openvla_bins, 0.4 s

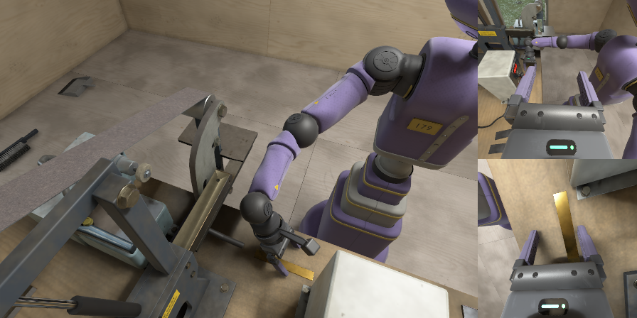R 118 229 627, 47 73 49, -50 68 -53, 63. L 482 24 325, -83 -30 46, 54 -64 55, 68. Camera 649, -3 -63 -78

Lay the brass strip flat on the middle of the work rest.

128 127 128 128 128 128 22 128 128 128 128 128 128 255
